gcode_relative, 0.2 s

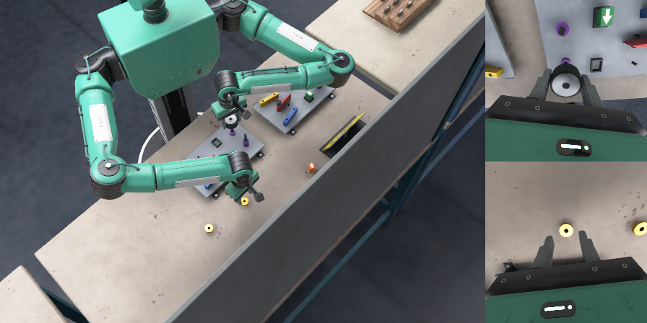R 574 4 923, 1 1 -100, 32 -95 -1, 43. L 322 94 972, -1 -1 -100, 2 -100 1, 49. Camera 1210 -255 2420, -44 19 -88, 48 87 -6

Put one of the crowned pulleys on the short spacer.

T1 G91 G1 X0.0 Y0.1 Z0.0
T2 G91 G1 X0.0 Y-0.1 Z-2.3 A0.0 B0.0 C0.0 S44.7
